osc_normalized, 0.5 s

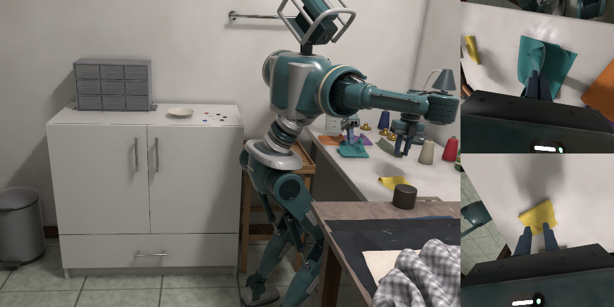R 335 -246 884, -6 2 -100, 95 -30 -6, 24. L 368 92 806, -16 -52 -84, 25 80 -54, 2. Base. Camera -842 -1400 1416, 36 87 -35, 93 -37 4

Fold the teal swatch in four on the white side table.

[0.000, 0.000, 0.000, 0.000, 0.000, 0.000, 0.57, 0.028, 0.093, -0.080, -0.203, 0.058, 0.012, 1.00, 0.000, 0.000, 0.000]
